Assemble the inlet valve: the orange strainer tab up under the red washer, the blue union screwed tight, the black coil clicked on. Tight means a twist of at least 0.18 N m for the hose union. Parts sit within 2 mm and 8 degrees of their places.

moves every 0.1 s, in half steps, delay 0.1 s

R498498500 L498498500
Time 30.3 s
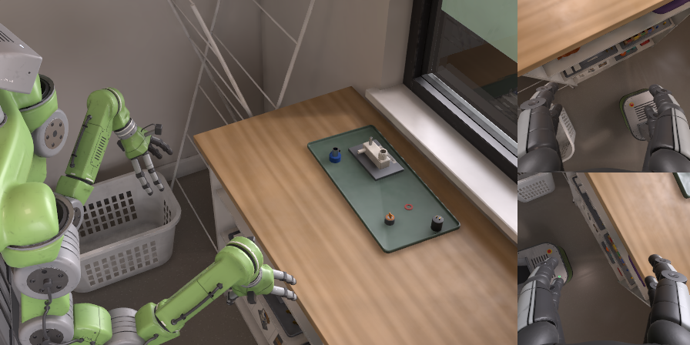C542 R489813495514590541599486495126t518426647i518574647m482574647r482426647e416798455 L418813602544590497494500400126t518574647i518426647m482426647r482574647e365793542

R498498500
Re500498500 L498500498e502514506
Re500496500 Le504522510
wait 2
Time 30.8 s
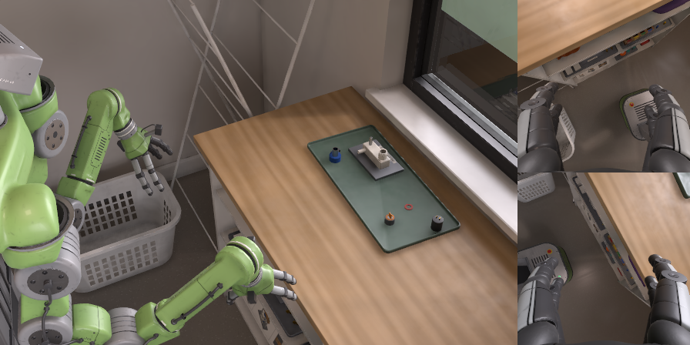C542 R489813495514590541599486495126t518426647i518574647m482574647r482426647e416798455 L418814602543590497494500400126t518574647i518426647m482426647r482574647e365796542

hold
hold
B502502495
B505505486
B509510475
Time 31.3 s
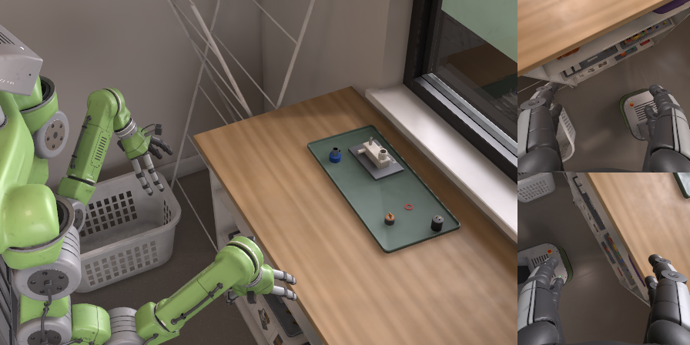C542 R488813495514590541599486495126t518426647i518574647m482574647r482426647e416798455 L418814602543590497494500400126t518574647i518426647m482426647r482574647e366796543

B513514465
B518518454
B522522444
B525525436
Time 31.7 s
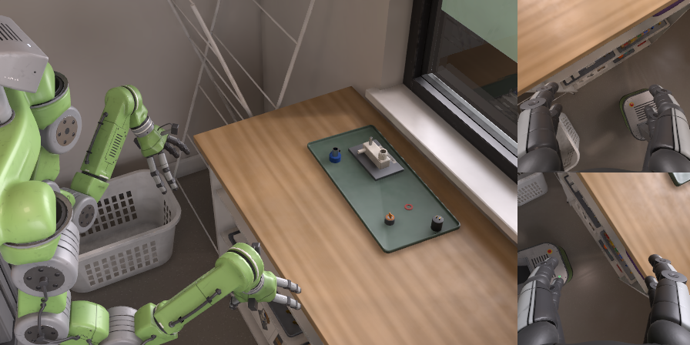C542 R491813489518590539598486486126t518426647i518574647m482574647r482426647e416798456 L432813603543590493484500401126t518574647i518426647m482426647r482574647e374796549

B527527430
B530528424
B532530420
B533531416
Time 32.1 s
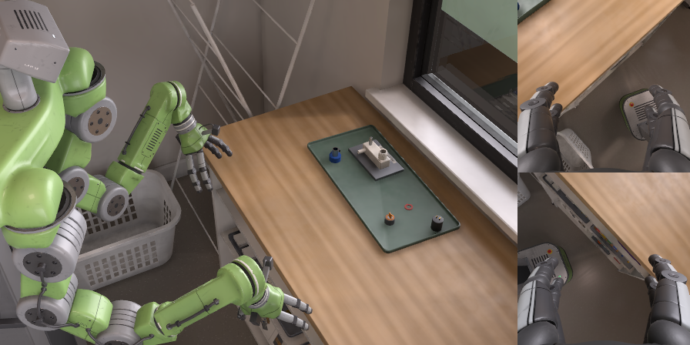C542 R497813478526590535593486467126t518426647i518574647m482574647r482426647e416798460 L460814600541590484465500406126t518574647i518426647m482426647r482574647e393796559

B533532415
B533532415
B533531417
B531529421
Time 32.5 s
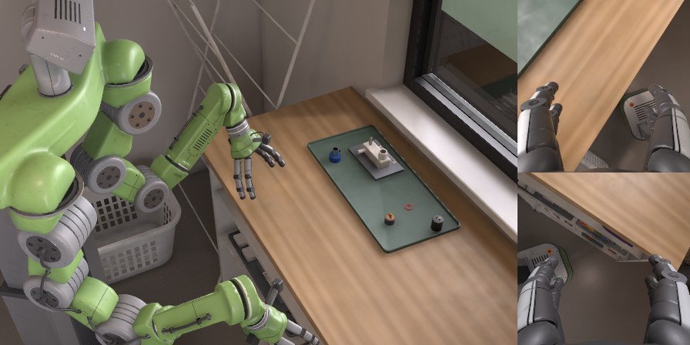C542 R499813462533590528583486445126t518426647i518574647m482574647r482426647e417798464 L494814590536590475444500417126t518574647i518426647m482426647r482574647e418796565

B529528425
B526526432
B524523439
B520520448
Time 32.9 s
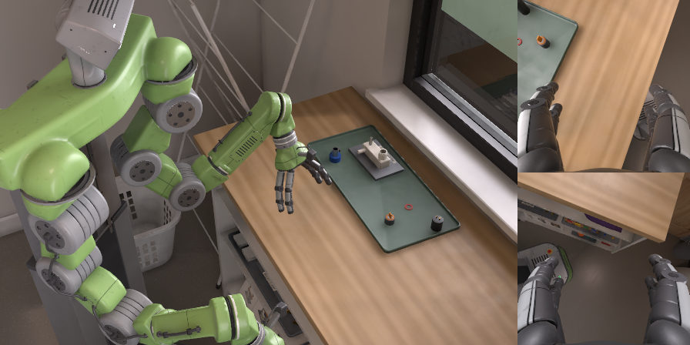C542 R499813447538590520569487429126t518426647i518574647m482574647r482426647e418798467 L520814573529590468427499431126t518574647i518426647m482426647r482574647e441796566

B516517457
B512513467
B508508478
B504504490
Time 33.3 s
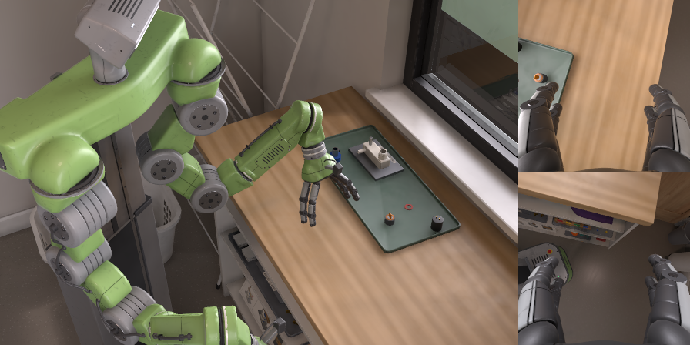C542 R497813439540590515559486421126t518426647i518574647m482574647r482426647e419798469 L535814561525590465419499441126t518574647i518426647m482426647r482574647e455796564

hold
hold
hold
hold
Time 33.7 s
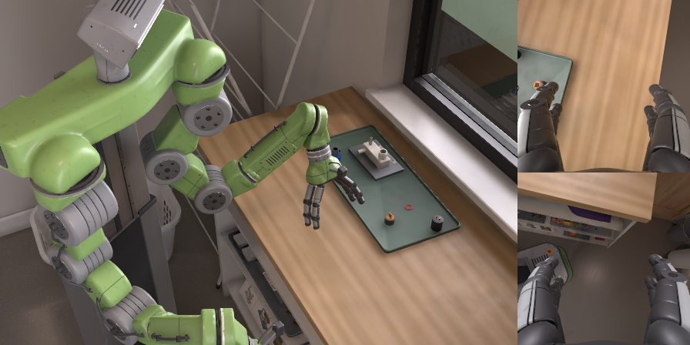C542 R496813438541590514558486420126t518426647i518574647m482574647r482426647e419798469 L536814559525590464418500443126t518574647i518426647m482426647r482574647e456796563

hold
hold
hold
hold
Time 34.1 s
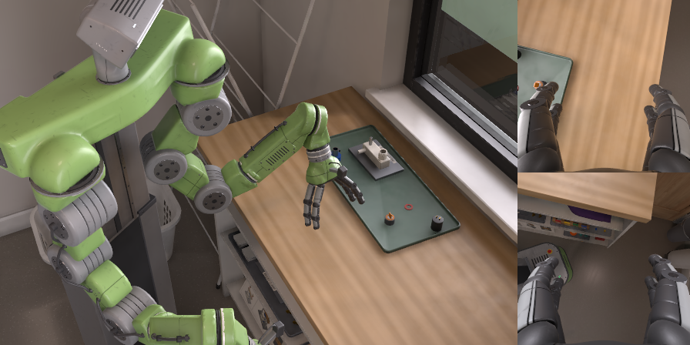C542 R496813438541590514558487420126t518426647i518574647m482574647r482426647e419798469 L536814559525590464418500443126t518574647i518426647m482426647r482574647e457796563

hold
hold
hold
hold
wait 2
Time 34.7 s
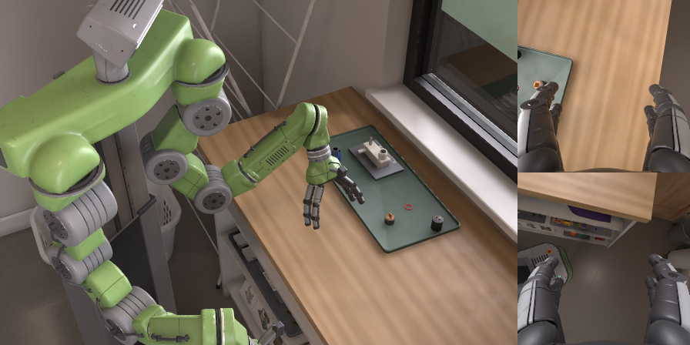C542 R496813438541590514558486420126t518426647i518574647m482574647r482426647e419798469 L536814559525590464418500443126t518574647i518426647m482426647r482574647e457796563

L514504508498500498500t500495500i500505500m500505500r500495500
L534512517494498496500t500490500i500510500m500510500r500490500e524506507
L555522528490498492500t500488500i500512500m500512500r500488500
L571528536488498490500t500490500i500511500m500511500r500489500
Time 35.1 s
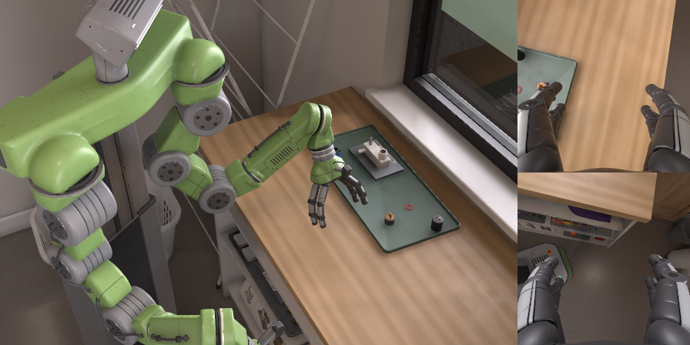C542 R496813437541590514558486420126t518426647i518574647m482574647r482426647e419798469 L539815561526589463418499442122t518569647i518431647m482431647r482569647e459797564

L583530540486498488500t500493500i500511500m500511500r500489500
L589532543486496488500t500495500i500511500m500511500r500489500
L591532545486496488500t500495500i500511500m500511500r500489500
L589532545486496488500t500494499i500511499m500511499r500489499
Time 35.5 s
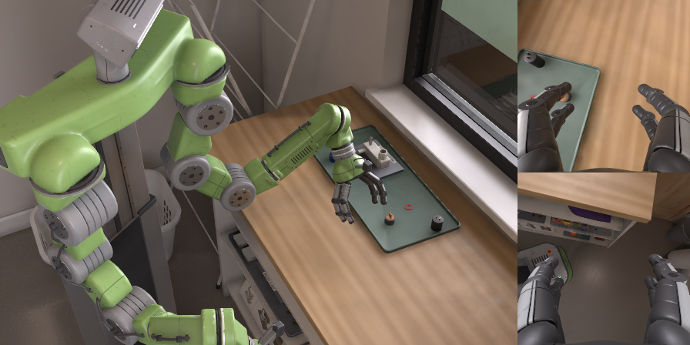C542 R496813438541590514558486420126t518426647i518574647m482574647r482426647e419798469 L558822569533583454419499441094t518557647i518447647m482447647r482553647e471800569

L583530540486496488500t500493500i500511495m500511495r500489495
L573526536488496488500t500492500i500512490m500512490r500488490
L557520528490496490500t500491499i500513485m500513485r500487485
L539514519494496492500t500491495i500511488m500511488r500489488
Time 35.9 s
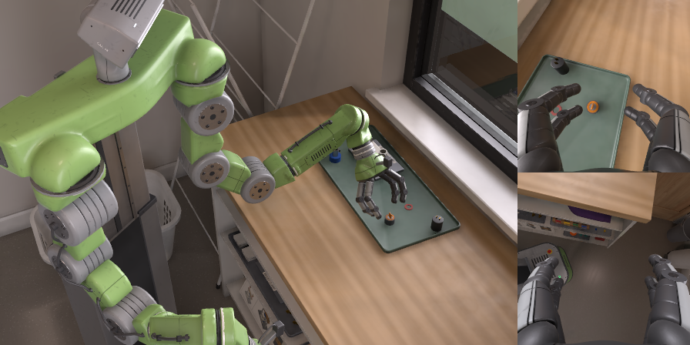C542 R496813438541590514558486420126t518426647i518574647m482574647r482426647e419798469 L575828576539575447420499440070t518548647i518462640m482462640r482538640e483800576

L520506509t500491492i500511493m500511493r500489493
Lt500491489i500510498m500510498r500490498
Lt500488489i500511500m500511500r500489500
L496498500t500490492i500505500m500505500r500495500
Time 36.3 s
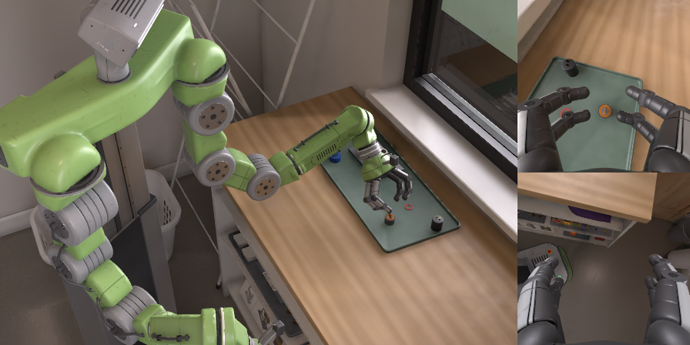C542 R496813438541590514558486420126t518426647i518574647m482574647r482426647e419798469 L579830578541573446421500439044t518536637i518475631m482475631r482525631e486800578

Lt500492496i500505500m500505500r500495500
Lt500493499
L496498500t500493500
hold
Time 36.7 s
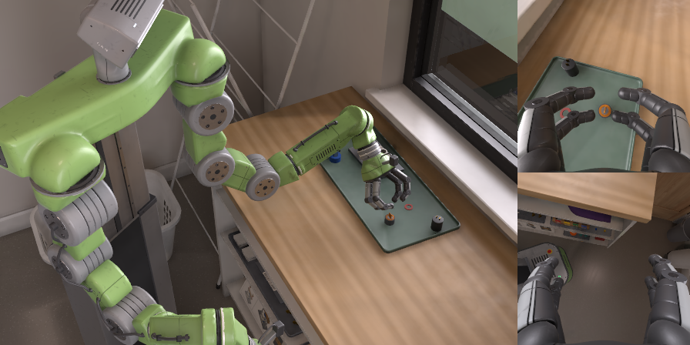C542 R496813438541590514558486420126t518426647i518574647m482574647r482426647e419798469 L579830578541573446421500439029t518526631i518481631m482481631r482519631e486800578

L496496500t500495499
Lt500497497i500506497m500506497r500494497
Lt500499500i500499500m500499500r500501500
Lt500499500i500499500m500499500r500501500
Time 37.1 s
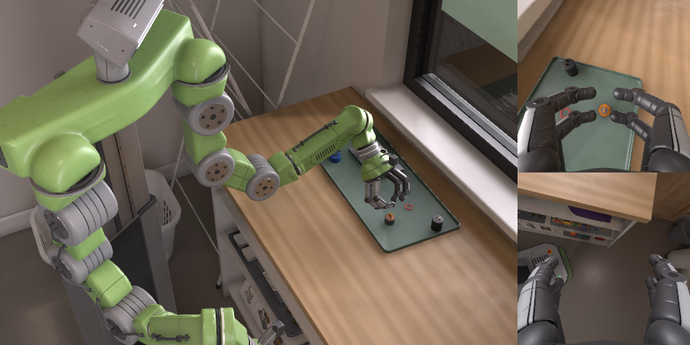C542 R496813438541590514558486420126t518426647i518574647m482574647r482426647e419798469 L579829578541573446421500439019t518519630i518484630m482484630r482516630e486800578

L500504494
L504518484
L505528482
L502532488
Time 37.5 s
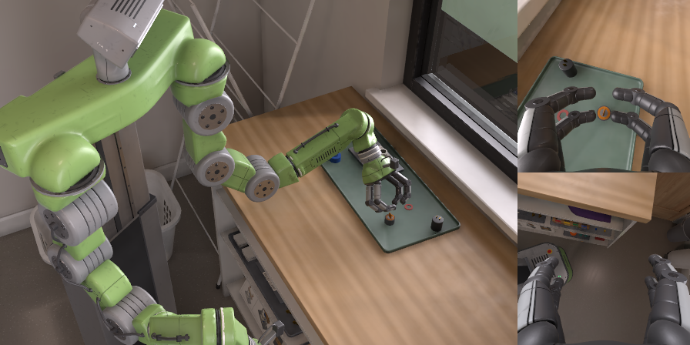C542 R496813438541590514558486420126t518426647i518574647m482574647r482426647e419798469 L580832576541573446421500439020t518518630i518482630m482482630r482518630e486801578

L500530494498500498500
L498524498
L498514500
hold
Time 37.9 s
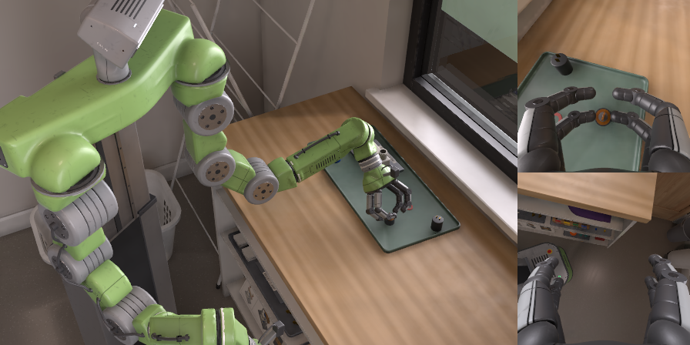C542 R496813438541590514558486420126t518426647i518574647m482574647r482426647e419798469 L580838575542573445421500439020t518518630i518482630m482482630r482518630e485802577

hold
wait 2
Lt500497500i500502500m500502500r500498500
Lt500495500i500505500m500505500r500495500
hold
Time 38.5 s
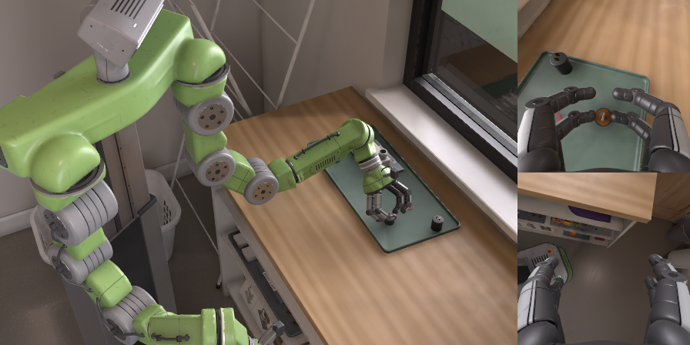C542 R496813438541590514558486420126t518426647i518574647m482574647r482426647e419798469 L580838575542573445421500439020t518518630i518482630m482482630r482518630e485802577

Lt500496500i500505500m500505500r500495500
Li500505500m500505500r500495500
Lt500497500i500505500m500505500r500495500
Lt500497500i500505500m500505500r500495500
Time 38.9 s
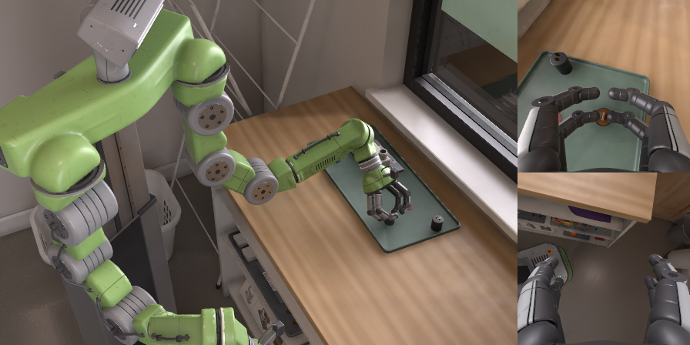C542 R496813438541590514558486420126t518426647i518574647m482574647r482426647e419798469 L580838575542573445421500439009t518512630i518488630m482488630r482512630e485802577

Lt500497500i500505500m500505500r500495500
Lt500496500i500505500m500505500r500495500
Lt500496500m500499500r500501500
Lt500496500
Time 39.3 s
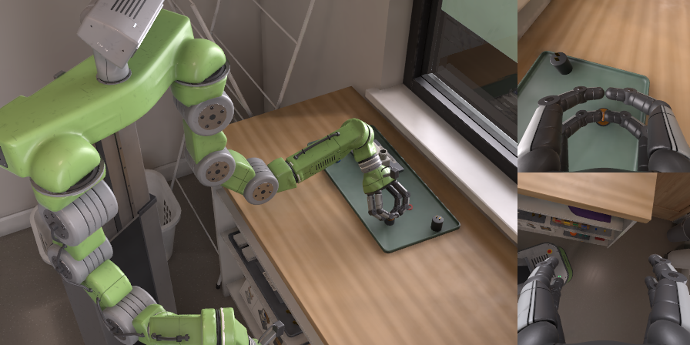C542 R496813438541590514558486420126t518426647i518574647m482574647r482426647e419798469 L580838575542573445421500439000t518509630i518493630m482492631r482508631e485802577

Lt500500499i500502499m500503498r500497498
Lt500500499i500503498m500505498r500494498
L498484500502502500500t500499498i500504497m500506498
L496468500i500503498
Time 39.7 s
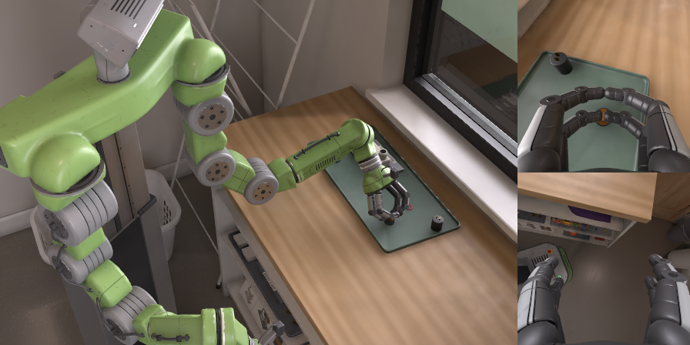C542 R496813438541590514558486420126t518426647i518574647m482574647r482426647e419798469 L580838575542573445421500439000t518508631i518494631m482492630r482508631e485802577

L498448500
L496440506500496502500
L489440534504480506500
L480448565508464510500
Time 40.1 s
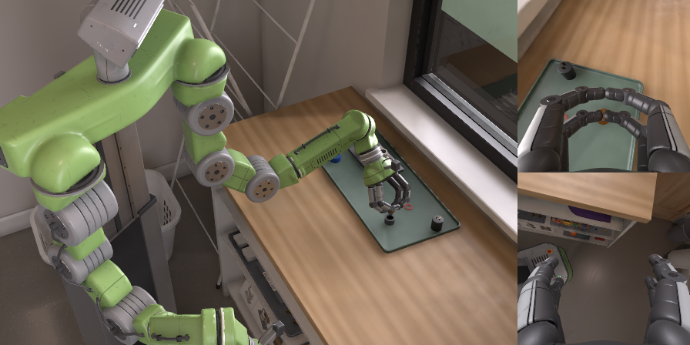C542 R496813438541590514558486420126t518426647i518574647m482574647r482426647e419798469 L580831575541573446420500439000t518508630i518495630m482492631r482507631e486800577

L473464591508450510500e478502505
L471478601508442508500e474506505
L469486605506440506500e470508501
L471486605506438502500e472506501
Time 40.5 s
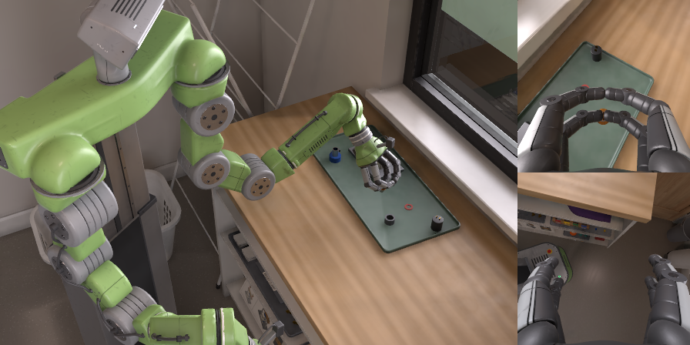C542 R496813438541590514558486420126t518426647i518574647m482574647r482426647e419798469 L576822593551579465444499417000t518508630i518495630m482492631r482508631e482800578

L469488605504438498500e472510499
Re502500498 L471486605502438494500e474512497
L471488601500442490500
L473490593500446488500
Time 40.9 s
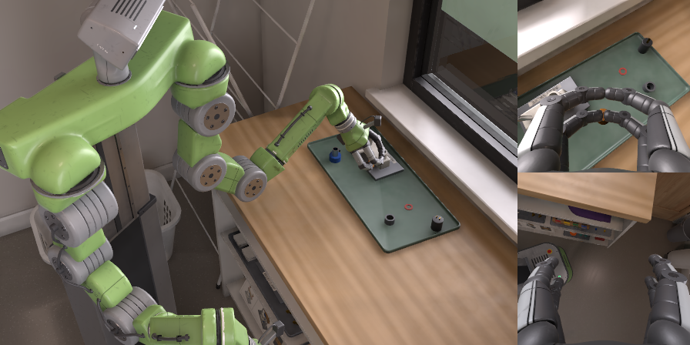C542 R496813438541590514558486420126t518426647i518574647m482574647r482426647e420798469 L571820615561579491484500401000t518508630i518495630m482492631r482508631e477801578

L478492573500458488500
L484494552500470490500
L491496528502484494500
hold
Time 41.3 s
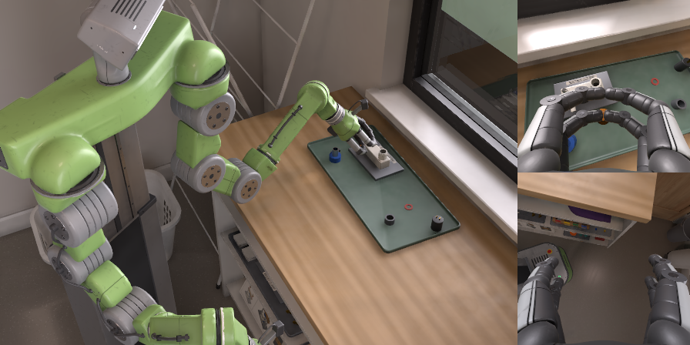C542 R496813438541590514558486420126t518426647i518574647m482574647r482426647e420798469 L567818631567574509514499401000t518508630i518495630m482492631r482508631e473803578

L498498502502498498500t500499500
hold
hold
Re496492504 L514498504t500499499e510482506
